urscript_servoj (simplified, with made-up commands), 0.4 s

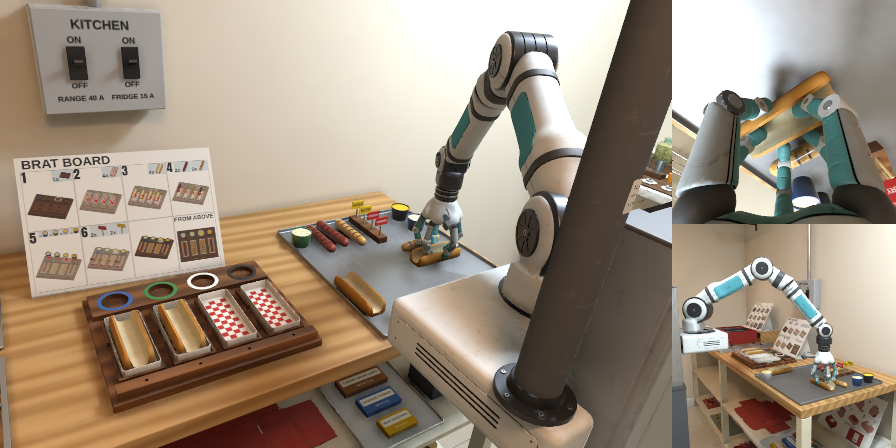R joints 30 53 87 0 40 -29, 577 -298 37, 0 0 -100, 100 -1 0, 52, tips 0 -35 147, 28 -9 145, 19 27 146, -19 27 146, -29 -10 145. Torso joints 762. Base. Camera -286 631 688, 74 -51 -44, -53 -84 9
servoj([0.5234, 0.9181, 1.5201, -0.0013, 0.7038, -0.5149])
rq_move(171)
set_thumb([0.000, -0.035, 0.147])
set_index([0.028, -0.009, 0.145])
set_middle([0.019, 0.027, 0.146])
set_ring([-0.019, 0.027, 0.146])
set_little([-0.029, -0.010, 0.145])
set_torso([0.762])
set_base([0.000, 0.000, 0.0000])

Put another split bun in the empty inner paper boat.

servoj([0.5072, 0.8399, 1.5661, -0.0014, 0.7362, -0.5291])
rq_move(196)
set_thumb([0.000, -0.031, 0.145])
set_index([0.027, -0.009, 0.145])
set_middle([0.018, 0.024, 0.145])
set_ring([-0.019, 0.024, 0.145])
set_little([-0.028, -0.010, 0.144])
set_base([0.000, 0.000, 0.0001])
